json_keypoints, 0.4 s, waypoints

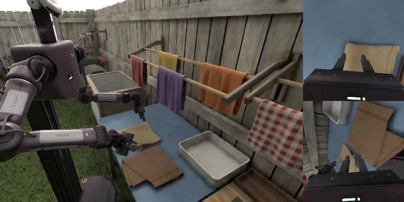R 464 -190 204, 44 55 -71, -33 -64 -70, 23. L 499 269 88, 25 -3 -97, 43 -89 14, 46. Base. Camera 538 -866 811, 3 90 -44, 100 -4 -1
{"right": {"points": [411.5, -255.2, 289.2, 471.7, -175.9, 218.8, 457.2, -203.4, 188.7]}, "left": {"points": [468.8, 272.8, 204.5, 513.0, 239.6, 93.0, 484.9, 298.4, 83.8]}, "base": [0.0, 0.0, 0.000]}

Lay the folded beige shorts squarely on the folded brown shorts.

{"right": {"points": [411.8, -255.2, 289.2, 472.0, -175.9, 218.8, 457.5, -203.4, 188.7]}, "left": {"points": [465.1, 276.3, 199.8, 509.0, 243.4, 88.1, 480.2, 301.9, 78.9]}}
